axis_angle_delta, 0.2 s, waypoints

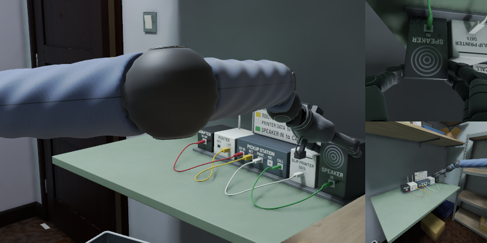R 945 -543 140, 85 3 -53, -4 100 0, 79, tips 0 -52 176, 15 50 178, -15 49 178. Base. Camera -67 -1240 474, 58 78 -22, 80 -60 0

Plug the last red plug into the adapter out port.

position: -0.3 0.0 0.5; rotation: -0.56 -0.82 0.12 0.3; gripper: 6.4; thumb: 0.0 2.7 -0.5; index: 0.0 -2.1 -0.2; middle: 0.0 -2.0 -0.3
base: 0.0 0.0 0.0
